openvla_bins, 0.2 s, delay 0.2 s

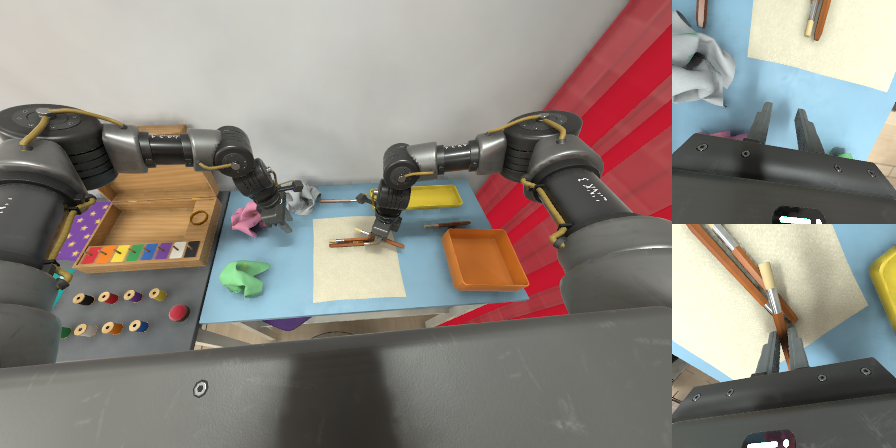R 141 41 726, 0 55 84, 40 -77 50, 13. L -149 -1 699, 22 52 82, 6 84 -55, 33. Base. Head -5 57. Camera 687, 0 -54 -84

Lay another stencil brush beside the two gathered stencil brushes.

113 131 126 128 114 106 23 128 128 128 128 128 128 76 128 128 128 128 128
